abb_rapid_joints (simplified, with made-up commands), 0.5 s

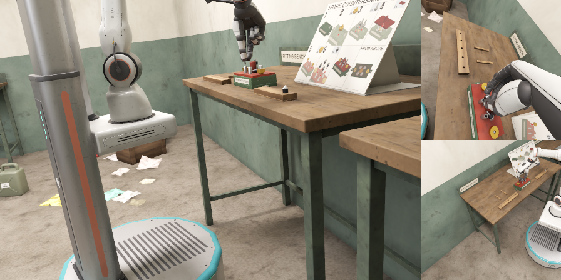R joints 32 -2 112 15 74 -104, 497 -134 975, -6 -3 -100, 80 60 -7, 4, tips 22 55 176, 33 86 178, 8 74 177, -15 61 80, -31 60 72. Torso joints 400. Base. Camera -375 -1227 1058, 50 82 -28, 83 -55 -11
MoveAbsJ [31.9,-2.4,112.1,14.6,74.0,-103.5], v10, fine, tool0;
g_MoveTo 3.6;
Set_thumb [21.6,55.0,176.2];
Set_index [33.3,85.9,177.5];
Set_middle [8.5,73.8,176.6];
Set_ring [-14.6,60.9,79.5];
Set_little [-31.1,59.5,72.3];
Set_torso [400.3];
Set_base [0.0,0.0,0.0];

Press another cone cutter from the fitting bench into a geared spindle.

MoveAbsJ [31.6,-2.1,113.4,15.4,71.8,-103.7], v30, fine, tool0;
g_MoveTo 0.0;
Set_thumb [23.4,60.1,174.1];
Set_index [32.4,80.5,175.4];
Set_middle [9.3,73.4,176.4];
Set_ring [-15.0,61.5,79.1];
Set_little [-30.2,58.8,72.2];
